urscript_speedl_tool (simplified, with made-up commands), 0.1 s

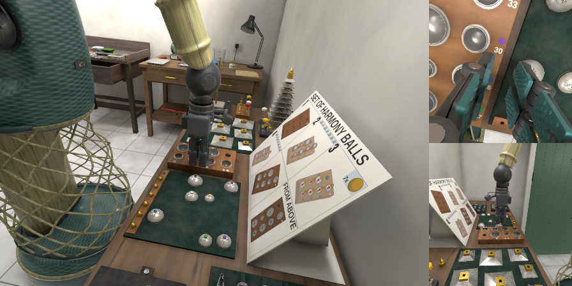R -15 363 514, 1 100 0, -15 0 -99, 26. Camera 429, 4 52 85, 100 -8 0

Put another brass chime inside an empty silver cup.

speedl(in_tool([-0.184, 0.115, 0.016, 0.00, 0.00, 0.00]), a=5)
rq_move(196)
